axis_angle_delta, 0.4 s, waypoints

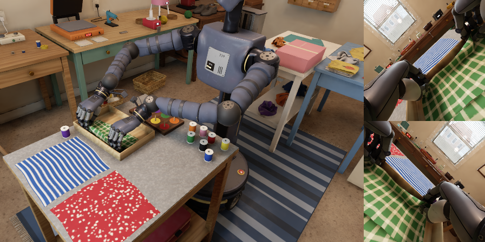R 707 -209 814, 39 7 -92, 87 30 39, 0, tips 16 47 121, 20 61 125, 4 59 124, -13 55 122, -27 58 110. L 688 -36 812, 39 1 -92, -91 13 -39, 0, tips 17 -48 121, 21 -61 126, 4 -53 123, -12 -52 121, -27 -54 109. Base. Camera 1101 669 1525, -61 -53 -59, -69 72 7

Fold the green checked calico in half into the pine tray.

right position: -0.3 -0.1 -0.3; rotation: -0.07 1.00 -0.06 0.2; thumb: 0.1 1.0 -0.3; index: 0.0 -1.1 -0.4; middle: 0.0 -0.4 -0.1; ring: 0.0 0.0 0.0; little: 0.0 0.0 0.0
left position: -0.3 0.0 -0.2; rotation: -0.10 0.94 0.34 0.1; thumb: 0.1 -1.0 -0.4; index: -0.1 1.3 -0.5; middle: 0.0 0.0 0.0; ring: 0.0 -0.1 0.1; little: 0.0 -0.1 0.0
base: 0.0 0.0 0.0
